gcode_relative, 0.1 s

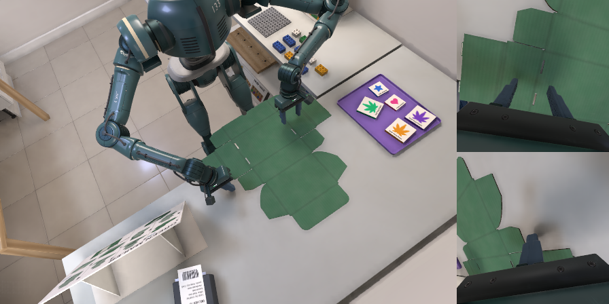R 544 -196 826, 25 38 -89, -14 -90 -42, 0. L 429 157 842, 21 -4 -98, 1 -100 4, 60. Base. Camera 875 -247 1765, -44 11 -89, 51 85 -14

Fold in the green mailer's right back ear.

T1 G91 G1 X2.1 Y2.3 Z-0.3 A3.2 B1.6 C-0.8 S0.5
T2 G91 G1 X-12.1 Y-17.4 Z-0.6 A0.5 B1.4 C0.2 S60.0
